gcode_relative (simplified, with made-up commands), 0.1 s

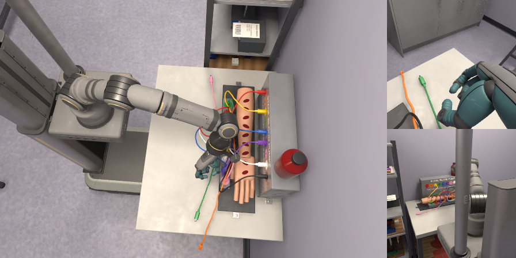R 525 -233 971, 32 -38 -87, -92 -36 -18, 6, tips 15 26 90, 15 53 91, 5 37 62. Base. Camera 489 -413 1901, -3 35 -94, 100 8 -1

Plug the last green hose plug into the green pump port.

G91 G1 X-8.5 Y-13.1 Z-21.5 A0.0 B-0.3 C-2.9 S5.7
